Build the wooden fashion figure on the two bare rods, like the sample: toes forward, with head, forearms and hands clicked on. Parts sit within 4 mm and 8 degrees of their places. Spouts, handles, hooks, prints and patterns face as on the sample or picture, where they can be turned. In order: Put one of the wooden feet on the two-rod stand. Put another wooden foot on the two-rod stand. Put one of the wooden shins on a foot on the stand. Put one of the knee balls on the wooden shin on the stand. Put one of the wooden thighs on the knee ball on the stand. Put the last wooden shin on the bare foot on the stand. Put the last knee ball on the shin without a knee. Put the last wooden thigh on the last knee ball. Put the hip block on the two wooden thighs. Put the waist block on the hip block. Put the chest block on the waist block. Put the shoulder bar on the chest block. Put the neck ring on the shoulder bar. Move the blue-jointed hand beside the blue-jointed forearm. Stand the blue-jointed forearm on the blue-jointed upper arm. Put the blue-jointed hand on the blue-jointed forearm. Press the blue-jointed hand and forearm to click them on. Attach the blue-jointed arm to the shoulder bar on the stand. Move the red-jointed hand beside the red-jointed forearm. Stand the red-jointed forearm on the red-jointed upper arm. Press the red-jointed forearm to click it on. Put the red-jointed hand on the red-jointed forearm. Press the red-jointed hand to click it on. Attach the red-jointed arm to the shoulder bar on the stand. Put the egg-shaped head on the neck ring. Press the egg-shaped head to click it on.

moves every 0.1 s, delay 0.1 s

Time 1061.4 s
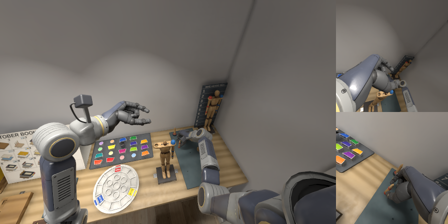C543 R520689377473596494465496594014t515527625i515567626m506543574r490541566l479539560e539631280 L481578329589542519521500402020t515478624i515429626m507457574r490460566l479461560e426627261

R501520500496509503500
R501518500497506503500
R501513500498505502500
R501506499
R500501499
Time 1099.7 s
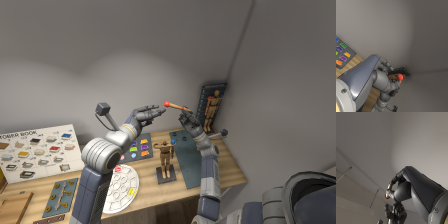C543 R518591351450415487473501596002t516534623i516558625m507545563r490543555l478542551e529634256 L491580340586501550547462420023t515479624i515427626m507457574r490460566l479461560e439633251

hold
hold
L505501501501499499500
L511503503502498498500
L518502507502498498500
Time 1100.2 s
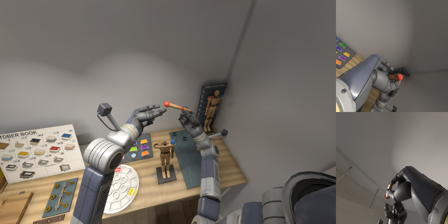C543 R518591351450415487473501596002t516534623i516558625m507545563r490543555l478542551e529634256 L492581341586499551547462420023t515479624i515427626m507457574r490460566l479461560e439633251

L522500509
L519499509
R500499499 L512500506
L505500502
L501499499
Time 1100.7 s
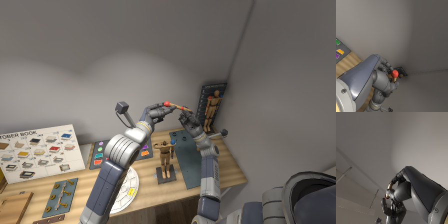C543 R518591351450414487473501596002t516534623i516558625m507545563r490543555l478542551e529634256 L501581345585498552548463420023t515479624i515427626m507457574r490460566l479461560e441632255

hold
hold
hold
Lt500496500i500505500
Lt500495500i500506500
Lt500495500i500506500
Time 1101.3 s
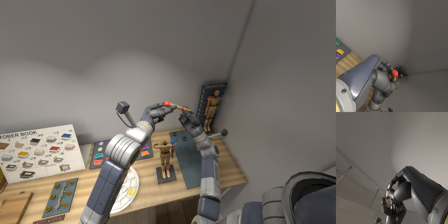C543 R518591351450415487473501596002t516534623i516558625m507545563r490543555l478542551e529634256 L501581345585498552548463420020t515478624i515429626m507457574r490460566l479461560e441632255

Lt500496500i500507500
Lt500496500i500506500
Lt500496500i500507500
L500499499t500496500i501507500
Lt500496500i501507500
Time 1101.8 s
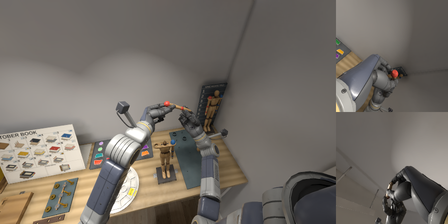C543 R518591351450415487473501596002t516534623i516558625m507545563r490543555l478542551e529634256 L501581345585498552548463420009t515471624i515439626m507457574r490460566l479461560e442632255

Lt500496500i501507500
Lt499500500
Lt500496499i501506498m500500499
Lt501491497i502510496m500500497r500500498l500500498
Lt502486496i502511495r500500497l501500497
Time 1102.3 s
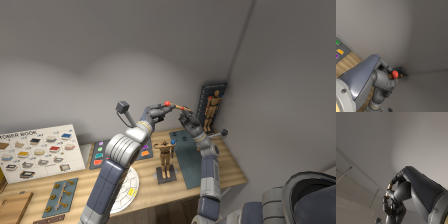C543 R518591351450415487473501596002t516534623i516558625m507545563r490543555l478542551e529634256 L501581345585498552548463420005t515471625i516445626m507457574r490460566l479461560e442632255

Lt501487496m500500497
Lt501487497i501512496m500500497r500500497l501499497
Lm500500497r500500497
Lm500500497l500500498
Li502514495m500500497r500500497l500500498
hold
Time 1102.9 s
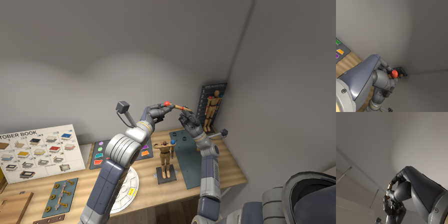C543 R518591351450415487473501596002t516534623i516558625m507545563r490543555l478542551e529634256 L501581345585497552548463420003t515468624i516444626m507456568r490460561l479460555e442632255

Lt501494499i501507498m500500499r500500499
Lt500499500i500499500m500500502r500500502l500500501
Lt500501500i500498500m500500502r500500502
Lt500502500i500497500
Lt500504500i499497500
Lt500508499i499489499m500500501r500500501l501500501
Lt500512499i499485499m500500502r500500502l501501502
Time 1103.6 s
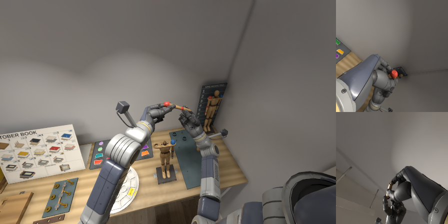C543 R518591351450415487473501596002t516534623i516558625m507545563r490543555l478542551e529634256 L501581345585498552548463420008t515471625i516441626m507456569r490460561l478460555e442632255

Lt500508500m500501503r500499504l500501504
Lt500503500i500493500m500501503
Lm499500504r500500502l500500502
L496500496r500500502l500500501
L490500492
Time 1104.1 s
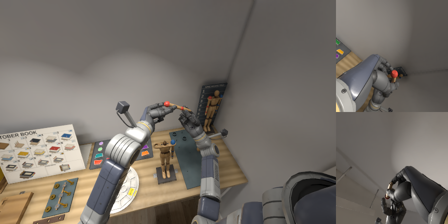C543 R518591351450415487473501596002t516534623i516558625m507545563r490543555l478542551e529634256 L501581345585498552548463420024t515480624i515426625m507457572r490460565l478461559e441632255

L481500487i500501500
L473501483500500502500e493506480
R500501499501500498500 L472503483501502506500e492505482
R501504501501500496500 L477505486501506511500
R503509505502500492500 L482507489500508514500
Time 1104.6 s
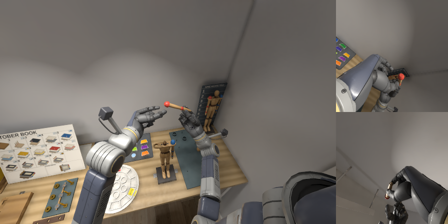C543 R518591351449415486473501596002t516534623i516558625m507545563r490543555l478542551e529634257 L491582339586501551548465420024t515480624i515426626m506457574r490460566l478461559e439634247

R505513509503501488500 L484508491501508516500
R506516512504501485500 L485508491501508516500
R506518512505500483500 L486507490501509516500
R506518512505500482500 L485507490501509516500
R506518512505501482500 L485508490501508516500
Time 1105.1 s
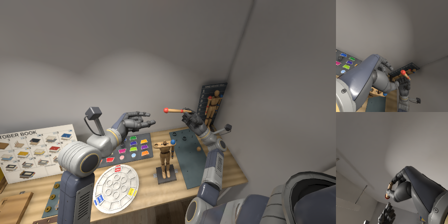C543 R520599356431430482474501597002t516534623i516558625m507545563r490543555l478542551e528632269 L482587333589525538543479412024t515480624i515426626m506457574r490460566l478461559e435634247

R506518512505501483500 L485508490501508516500
R506517512505501483500 L486508491500508516500
R506517512504501482500t501510497i502489496 L486508491500508516500
R505518512504501482500 L486508490500508516500
R505517512505501483500 L486507490501508515500
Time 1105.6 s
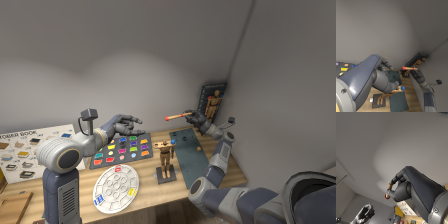C543 R522611363412458478475501597002t516534623i516558625m507545563r490543555l478542551e533628283 L473593328582551525534492406024t515480624i515426626m506457574r490460566l478461559e430632250

R505517511505501483500 L487507491501508514500
R504517511505501482500 L489506493500506512500
R504517512504501482500 L493504494500504509500
R504517512504501482500 L496502496500503505500
R504517512505501482500
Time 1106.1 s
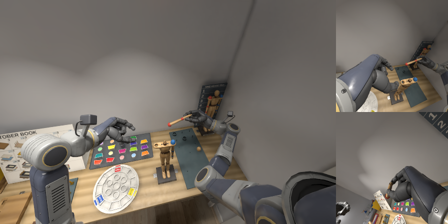C543 R524622370403491477477500597002t516534623i517558625m507545563r490543555l478542551e539625291 L466597324570569516523499403024t515480624i515426626m506457574r490460566l478461559e426630252

R504517512505500483500
R504517511505500483500
R503517511505501482500
R503517511505501482500
R503517511505501483500
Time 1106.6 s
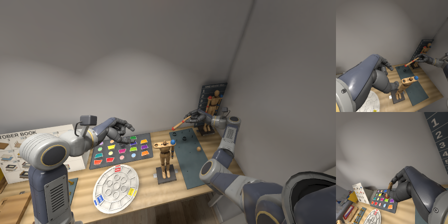C543 R526634377406525478477499597002t516534623i517557625m507545563r490543555l478542551e543622296 L466597324570570515521500402024t515480624i515426626m506457574r490460566l478461559e425630252

R503517512504501483500
R502517512504501482500
R502517511505501482500
R502518511505501483500
R502518511505501483500
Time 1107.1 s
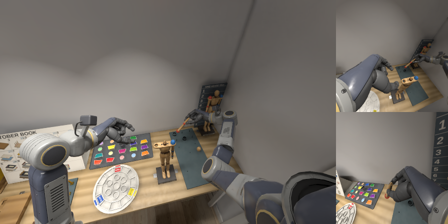C543 R529645384419556483478498598002t516534623i517557625m507545563r490543555l478542551e545621298 L466597324570570515521500402024t515480624i515426626m506457574r490460566l478461559e425630252

R502517511505501483500
R501517511505501482500
R501519511505501482500
R501520511505501483500
R501523508504501486500
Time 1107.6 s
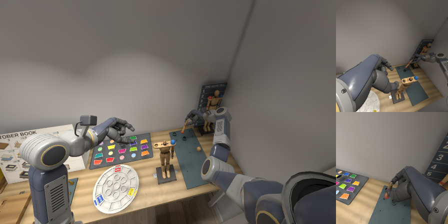C543 R531656391442581490478496598002t516534623i517557625m507545563r490543555l478542551e544621298 L466597324570570515521500402024t515480624i515426626m506457574r490460566l478461559e425630252

R501526505502500491500
R501526501501500496500
R501521500
R500513499
R500504499
